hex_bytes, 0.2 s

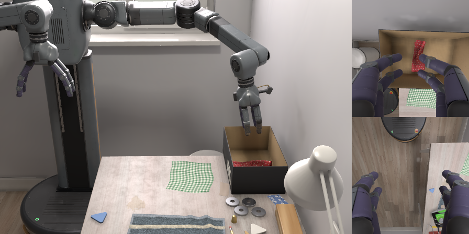R -458 590 1459, 0 100 0, 100 0 1, 151, tips 22 -87 176, 22 87 176, -22 87 176, -22 -87 176. L 287 777 1534, 18 98 0, 2 0 -100, 40, tips 22 30 176, 22 -30 176, -22 -29 176, -22 29 176. Camera 1687, 0 43 90, 100 1 0

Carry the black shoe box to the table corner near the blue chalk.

8007FF8008008008000008008008008008008008008008008008008008345E87D47F17FE803BCB800800800800800800800800800800800800
